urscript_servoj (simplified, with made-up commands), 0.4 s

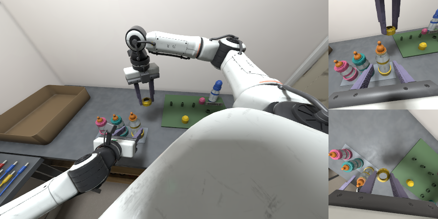R joints 93 57 -84 100 -87 98 -114, 465 -298 179, 0 0 -100, -37 -93 0, 48. L joints 70 14 -97 113 -161 54 -116, 427 -169 102, 49 -66 -57, -80 -59 0, 72. Torso joints 377. Base. Head -47 45. Camera 125 -59 528, 48 -51 -71, -73 -68 0
right: servoj([1.6305, 0.9872, -1.4733, 1.7494, -1.5159, 1.7106, -1.9936])
right: rq_move(160)
left: servoj([1.2151, 0.2513, -1.6886, 1.9666, -2.8017, 0.9371, -2.0232])
left: rq_move(111)
set_torso([0.377])
set_base([0.000, 0.000, 0.0000])
set_head([-0.8223, 0.7934])

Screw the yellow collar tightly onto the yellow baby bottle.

right: servoj([1.7042, 0.8071, -1.4525, 1.7958, -1.4338, 1.7516, -1.8448])
right: rq_move(168)
set_base([0.000, 0.000, -0.0001])
set_head([-0.8203, 0.7930])
